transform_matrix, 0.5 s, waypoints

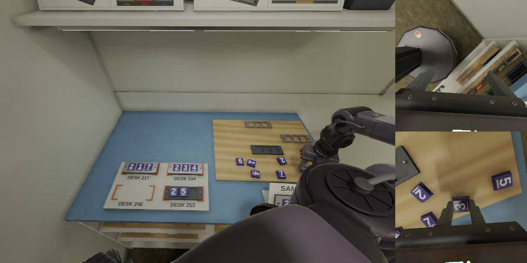R 147 -630 44, 0 0 -100, -84 -55 0, 32. L 240 121 30, 7 10 -99, 99 7 7, 110. Base. Head -34 46. Camera 117 -49 642, 57 -39 -72, -57 -82 0
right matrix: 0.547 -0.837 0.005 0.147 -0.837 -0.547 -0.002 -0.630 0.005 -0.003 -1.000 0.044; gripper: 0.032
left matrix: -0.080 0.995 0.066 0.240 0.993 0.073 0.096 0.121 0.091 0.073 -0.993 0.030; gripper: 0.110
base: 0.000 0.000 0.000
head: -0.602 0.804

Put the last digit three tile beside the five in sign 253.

right matrix: 0.371 -0.929 0.004 0.195 -0.929 -0.371 -0.004 -0.560 0.005 -0.002 -1.000 0.064; gripper: 0.000
left matrix: -0.080 0.995 0.065 0.240 0.993 0.074 0.096 0.121 0.091 0.072 -0.993 0.030
